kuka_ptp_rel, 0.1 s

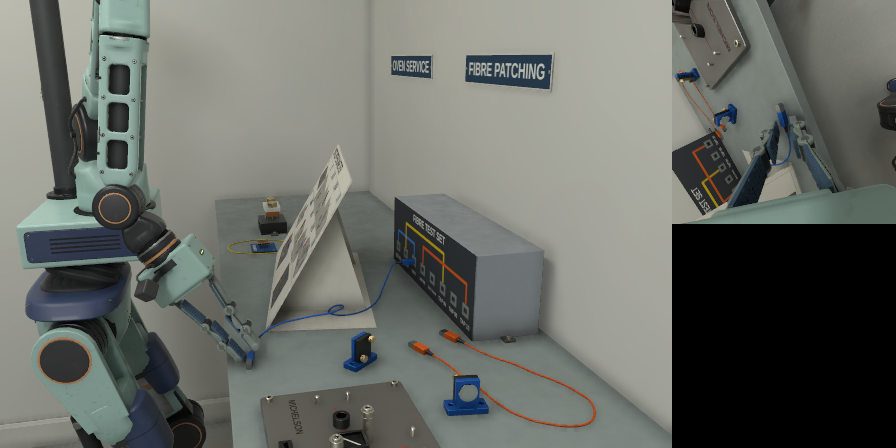R joints 67 37 -13 141 107 42 -82, 246 -316 28, 58 -11 -81, -79 14 -59, 20. Torso joints 406. Base. Camera 226 -1198 460, 19 95 -27, 98 -20 -1

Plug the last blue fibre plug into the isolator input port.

PTP_REL {A1 0.19, A2 -0.24, A3 -0.17, A4 0.02, A5 -0.58, A6 0.02, A7 0.30}
GRIP(24.8)
